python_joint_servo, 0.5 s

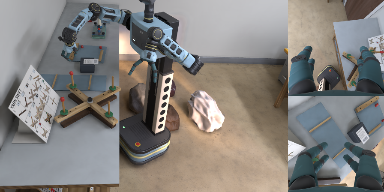R joints 111 9 -120 58 -73 100 15, 557 -165 267, -10 -41 -91, -89 -37 27, 39, tips 19 -28 131, 19 28 131, -19 28 131, -19 -28 131. L joints 136 91 -94 114 -97 110 -23, 402 472 435, 42 24 -88, 73 -67 16, 112, tips 19 66 131, 19 -66 131, -19 -66 131, -19 66 131. Torso joints 752. Base. Camera 1077 1394 1196, -47 -63 -61, -83 55 7
right.servo_j([1.938, 0.156, -2.100, 1.017, -1.268, 1.751, 0.265])
right.gripper.move(0.039)
right.move_thumb(0.019, -0.028, 0.131)
right.move_index(0.019, 0.028, 0.131)
right.move_middle(-0.019, 0.028, 0.131)
right.move_ring(-0.019, -0.028, 0.131)
left.servo_j([2.369, 1.582, -1.644, 1.988, -1.696, 1.920, -0.406])
left.gripper.move(0.112)
left.move_thumb(0.019, 0.066, 0.131)
left.move_index(0.019, -0.066, 0.131)
left.move_middle(-0.019, -0.066, 0.131)
left.move_ring(-0.019, 0.066, 0.131)
torso.move(0.752)
base.move(0.000, 0.000, 0.000)

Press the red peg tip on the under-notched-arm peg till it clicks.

right.servo_j([1.927, 0.132, -2.100, 0.981, -1.268, 1.757, 0.253])
right.move_index(0.019, 0.029, 0.131)
left.servo_j([2.363, 1.583, -1.651, 1.972, -1.702, 1.907, -0.420])
base.move(0.024, 0.043, 0.000)
